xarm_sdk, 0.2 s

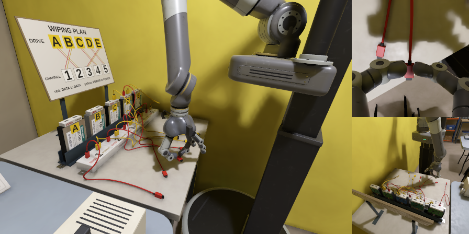R 241 291 63, -2 -5 -100, -30 -95 6, 7, tips 0 -17 158, 30 106 171, 0 13 161, -30 105 170. Base. Camera -54 755 454, 52 -76 -39, -80 -59 8
arm.set_servo_cartesian([240.5, 291.5, 62.8, 176.6, 0.1, -17.7])
arm.set_gripper_position(40)
arm.move_thumb(0.0, -17.1, 158.0)
arm.move_index(30.3, 105.7, 170.7)
arm.move_middle(0.0, 13.5, 160.6)
arm.move_ring(-30.3, 105.3, 170.4)
base.move(0.0, 0.0, 0.0)

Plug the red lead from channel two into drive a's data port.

arm.set_servo_cartesian([248.3, 309.2, 58.6, 176.6, 0.1, -21.2])
arm.set_gripper_position(0)
arm.move_thumb(0.0, -7.1, 152.0)
arm.move_index(30.3, 102.4, 172.3)
arm.move_middle(0.0, -1.6, 152.6)
arm.move_ring(-30.3, 102.6, 172.2)
